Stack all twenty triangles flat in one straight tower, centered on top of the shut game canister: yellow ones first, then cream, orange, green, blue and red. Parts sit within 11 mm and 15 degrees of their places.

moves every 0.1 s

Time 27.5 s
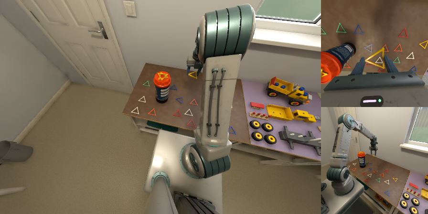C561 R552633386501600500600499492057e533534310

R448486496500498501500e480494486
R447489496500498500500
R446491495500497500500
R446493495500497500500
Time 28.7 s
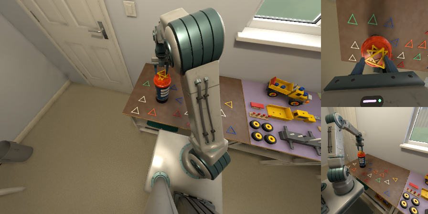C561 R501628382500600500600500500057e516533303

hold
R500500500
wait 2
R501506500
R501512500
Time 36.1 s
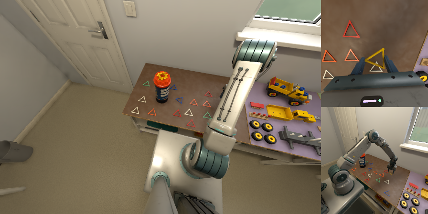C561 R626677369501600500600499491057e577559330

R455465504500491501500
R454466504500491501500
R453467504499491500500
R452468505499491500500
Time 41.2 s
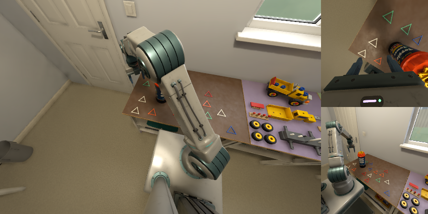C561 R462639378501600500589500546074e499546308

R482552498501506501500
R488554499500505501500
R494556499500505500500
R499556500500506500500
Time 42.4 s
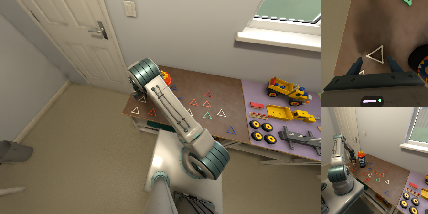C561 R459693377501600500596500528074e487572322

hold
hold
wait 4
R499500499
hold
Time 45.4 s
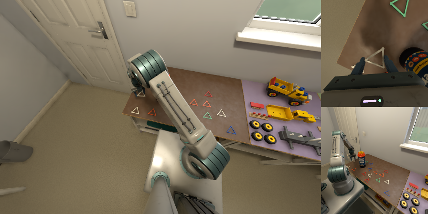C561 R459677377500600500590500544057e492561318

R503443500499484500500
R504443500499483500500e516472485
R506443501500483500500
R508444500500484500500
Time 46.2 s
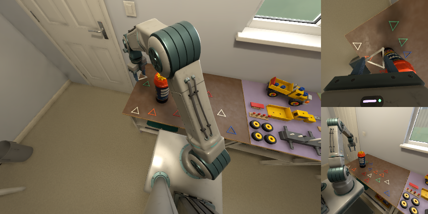C561 R469630378500600501559499581057e510538307

R550478503499484500500
R555490504500484500500
R555497504500485500500
R547502503500487500500
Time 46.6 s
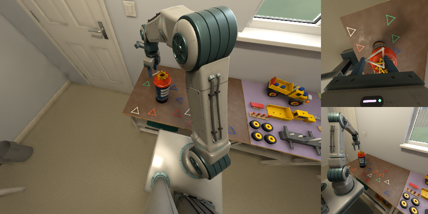C561 R491624380500600500538500592057e522532304

R535503502500489500500
R522502501500493499500
R512501501500497499500
R505501501500499500500
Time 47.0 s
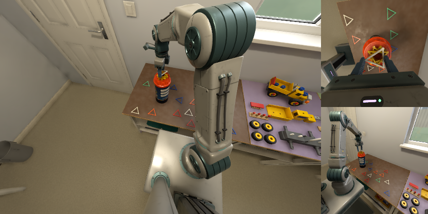C561 R502625380500600500528500596057e527530304

R502501500
R501500500
hold
hold
hold
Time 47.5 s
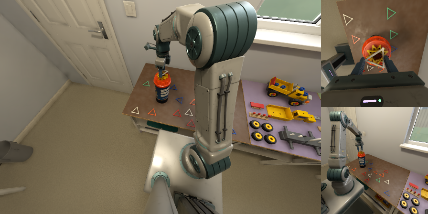C561 R502625380500600500527500596057e527530304

R501506500
R501512500
R501512500
R500507500500500500517
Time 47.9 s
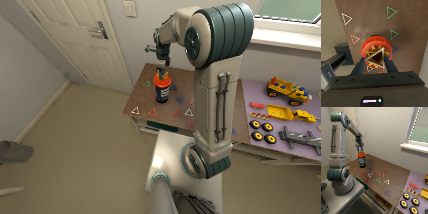C561 R503629380500600500528500596057e527531305

hold
hold
hold
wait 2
R500492500
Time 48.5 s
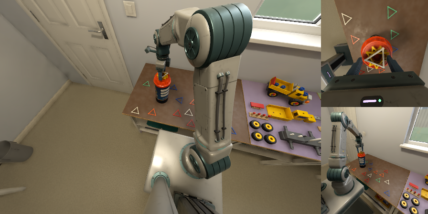C561 R503629380500600500527500596074e527531305

R498485499
R487484493e494496490
R473489485
R461494480
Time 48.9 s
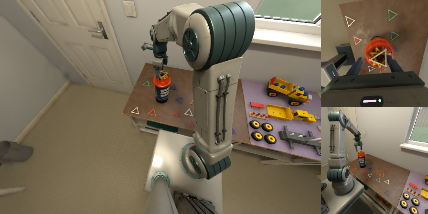C561 R497624377500600500527500596074e525530301

R457498477500499500500
R455506476
R456514477
R459523479
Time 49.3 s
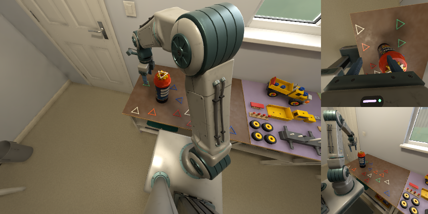C561 R478626368500600500527500596074e519530299

R464530481500499500500
R468537483
R472541485
R476545487
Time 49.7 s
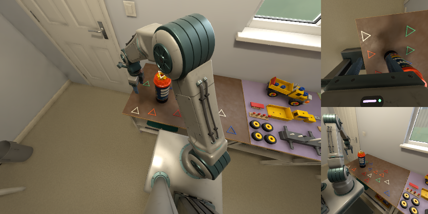C561 R464641360500600500526500597074e510535301

R479546489500499500500
R482547490
R484548492e476523511
R486549493e475525512
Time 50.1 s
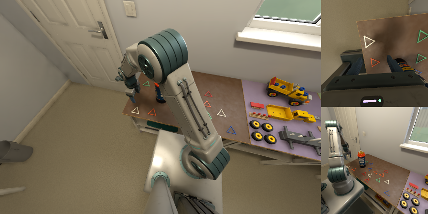C561 R456661356501600500525500597074e500544307

R487550493500499501500e477527513
R488551493
R490549494
R492541496
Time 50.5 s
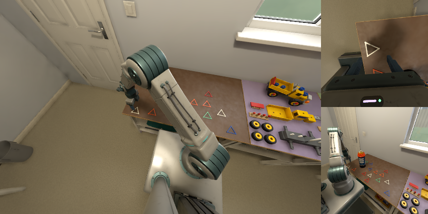C561 R451683353500600500524500597074e490556312

R494531497500499500500
R496519498
R498510499
R500504499
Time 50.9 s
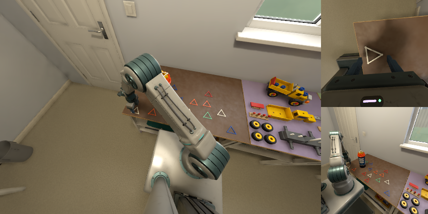C561 R449692352500600500524500597074e487563315

R500502500
hold
hold
hold
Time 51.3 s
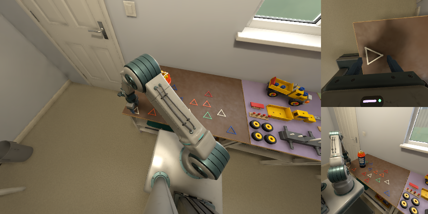C561 R449693352500600500524500597074e486564315

R501510500
R500521500
R500520499500501500500
R500511500
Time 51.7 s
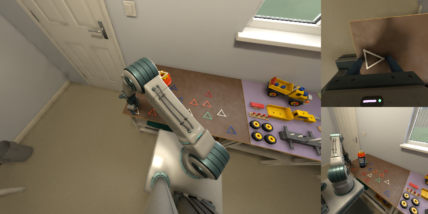C561 R449700352500600500524500597074e485568316

R501504500
hold
R500500500
R500500499500500500477
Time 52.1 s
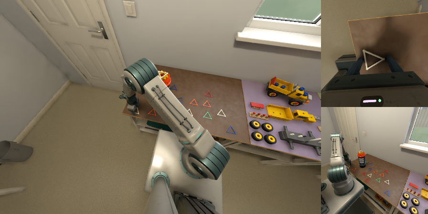C561 R449700352500600500524500597071e484569317

hold
hold
hold
hold
R500500500500500500490
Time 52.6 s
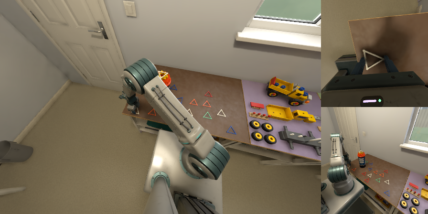C561 R449700352500600500524500597057e484569317

hold
hold
R500490500
R501480500
R504469502500501500500
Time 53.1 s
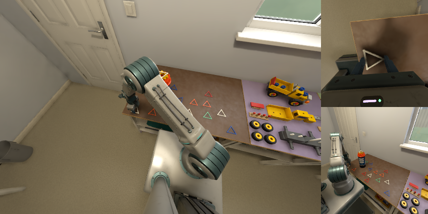C561 R449696352500600500524500597057e486566316

R507462504500503500500
R510454506500505500500
R511449506500506500500
R513447507500507499500
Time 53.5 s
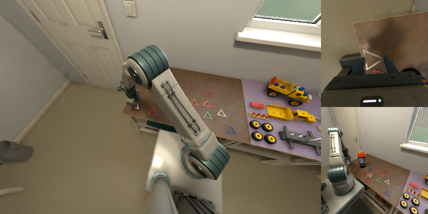C561 R453678354500600500530500595057e493553311

R514447508500507499500
R515448509500506500500e520473483
R517449509499506500500
R519450510499506500500
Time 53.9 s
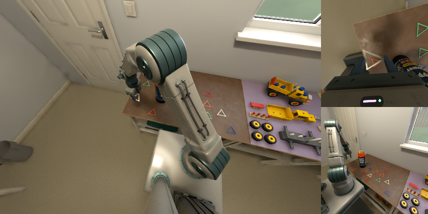C561 R459655358500600500539500592057e502541304

R521451513500506500500
R524453514500506500500
R527455515500507500500
R531459518500507499500
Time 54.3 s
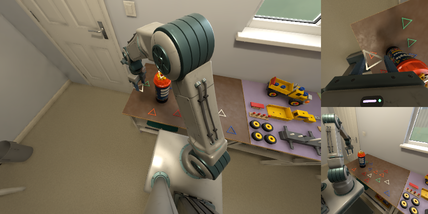C561 R469635364500600500548500588057e512533299

R535464520500506499500
R540472523500506500500
R543479525500506500500
R546489527500506500500
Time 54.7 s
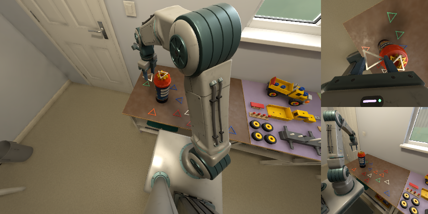C561 R485622373500600500556500583057e520530299

R545497526500506500500
R538503522500506500500
R529506517500504500500
R519506511500502499500
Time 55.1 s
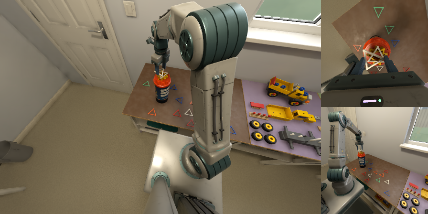C561 R502623382500600500562500578057e524531304

R511504506
R504501502501501500500
hold
R500500500500500500500
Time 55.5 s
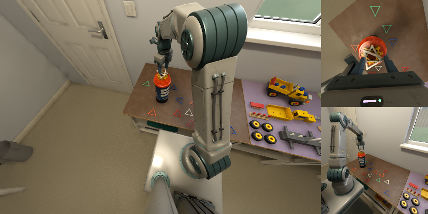C561 R505624384500600501563499578057e525532305

hold
R500500500
hold
hold
R500506500
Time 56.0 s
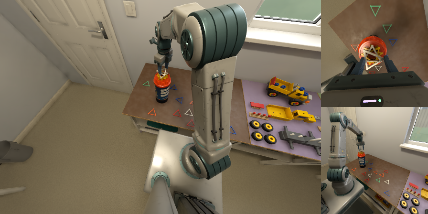C561 R505624384500600500563500578057e525532305

R500512500e495503503
R500512500
R500508500500500500517
hold
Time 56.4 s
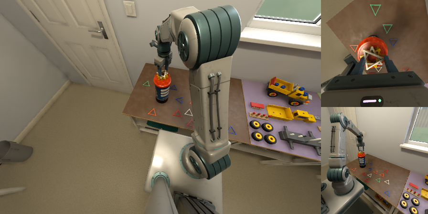C561 R505628384500600500563500578058e524533306

hold
hold
hold
hold
R500492500
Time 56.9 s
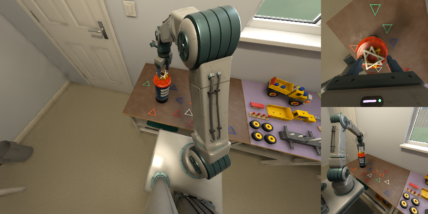C561 R505628384500600500563500578074e523533306

R502485498
R513484490499503500500
R527489480498505499500
R537493472498507498500
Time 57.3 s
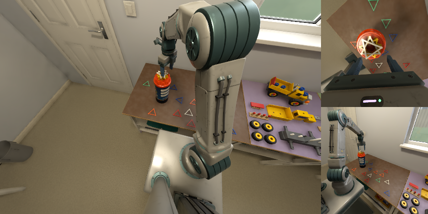C561 R512622379501600499567500575074e527529301

R542498468498508498500
R543505467498509498500
R543513468498509498500
R540522469497509498500
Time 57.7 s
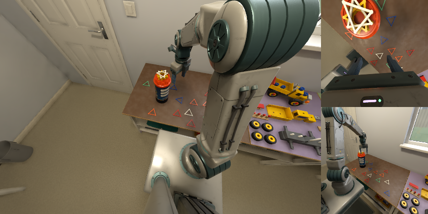C561 R530626365504600496576500565074e534524292

R537528471497509498500
R533534474497508498500
R530539477497508498500
R527543479497509498500
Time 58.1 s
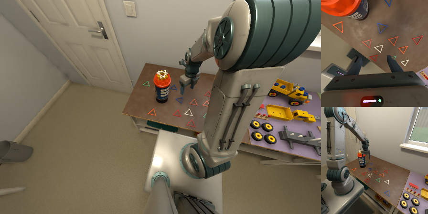C561 R544641354505599491583501555074e536524293

R524546482498509498500e496511524
R520548484498509498500
R517549486497508498500
R515551488497508498500
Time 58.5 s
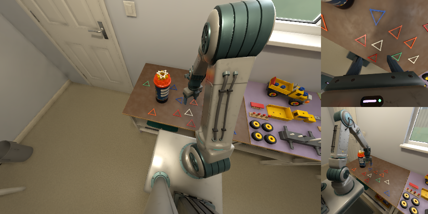C561 R552662348507599486590500544074e535530305

R513552490497509499500
R510553492498509499500
R508551494498508499500
R504543496498507499500
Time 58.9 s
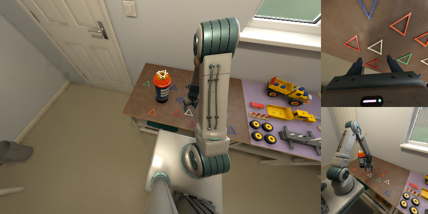C561 R556684344506598481595500532074e537543323

R502533497498506499500
R501521498
R501511500500502500500
R500505500
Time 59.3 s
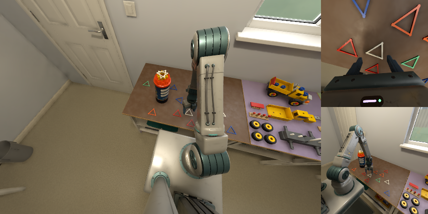C561 R557692344506598480596500528074e538551331

hold
hold
hold
hold
R500511501
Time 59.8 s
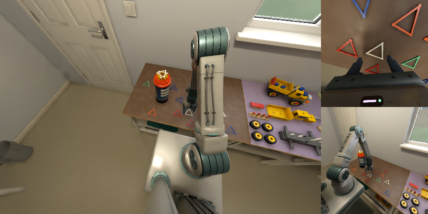C561 R557693344506598480596500528074e538552331

R501521502
R501520502
R501511501
R500504500
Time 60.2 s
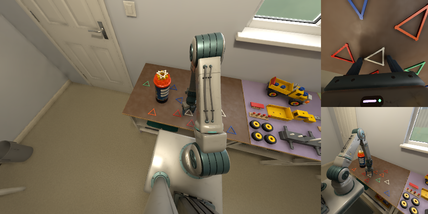C561 R557700344506598480596500528074e539557335

hold
hold
R500500499500500500477
hold
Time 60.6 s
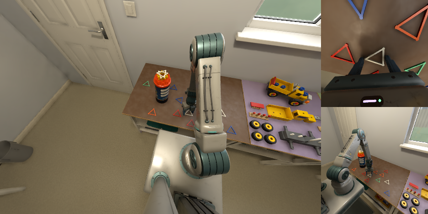C561 R557700344506598480596500528057e539558336

hold
hold
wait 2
R500490500500500500490
R499480501
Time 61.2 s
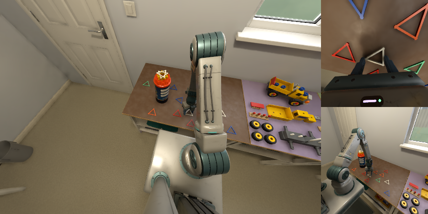C561 R557697344506598480596500528057e539557334

R497469502500499500500
R494462504500498500500e486473476
R490454506500498500500
R488449507500497500500
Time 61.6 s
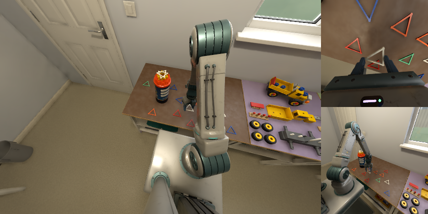C561 R554680346506598481595500530057e535545324

R488446509500497500500
R487446510499497500500
R484447510499497500500
R483448511500497500500
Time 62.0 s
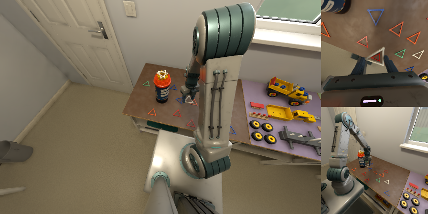C561 R547657350507598481594500535057e532533309

R482450513500497500500
R480451515499497500500
R476452516499497500500
R473454518500497500500
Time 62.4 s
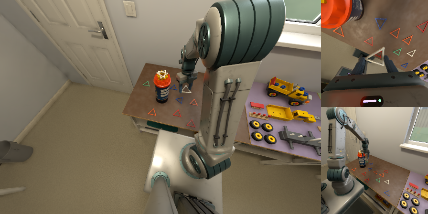C561 R538636357508598481592500539057e531527298

R470459520500497500500
R466464523500497500500
R461471526500497500500e483507508
R457479528500497500500
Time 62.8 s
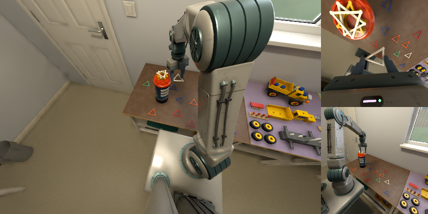C561 R523622367509598481590500543057e527527297

R455489530500497500500
R456497530500497500500
R463504526
R471507519500498500500
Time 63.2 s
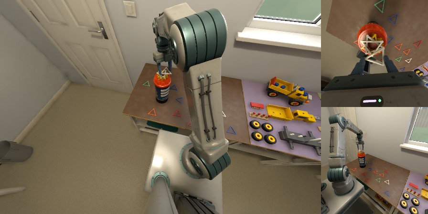C561 R506621378510598481589500546057e519534306

R482506511
R491503506
R497501503
R499501501
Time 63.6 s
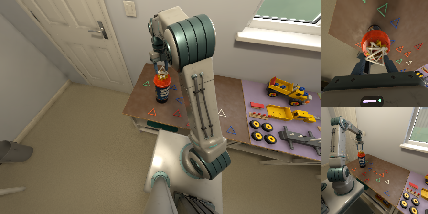C561 R502622381510598481588500547057e516538310

hold
R500500500
hold
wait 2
R500506500
